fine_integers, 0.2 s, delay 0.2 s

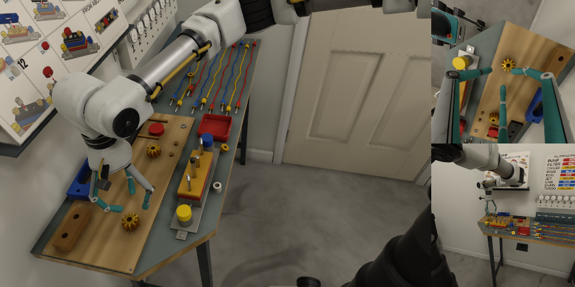R 602 -34 73, -3 0 -100, 98 -18 -3, 49, tips 0 -36 199, 25 14 199, -25 14 199. Base. Camera 314 303 663, 17 -67 -72, -98 -21 -3
60245,-3389,7328,-23941,-20056,352,4896,0,-3583,19917,2450,1443,19886,-2468,1401,19923,0,0,0

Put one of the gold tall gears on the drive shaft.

60565,-1180,4949,-24416,-19786,5,4807,0,-3196,19931,2527,1458,19916,-2563,1517,19963,3,1,2
